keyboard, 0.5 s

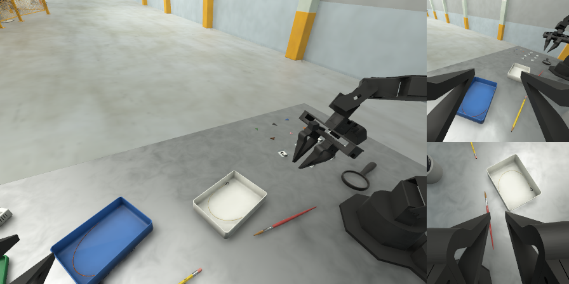R 226 328 370, -47 87 -17, -34 0 94, 21. L -217 279 122, 37 20 91, 93 -8 -36, 66. Camera 511, 3 60 80, 100 -5 0

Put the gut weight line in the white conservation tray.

esc
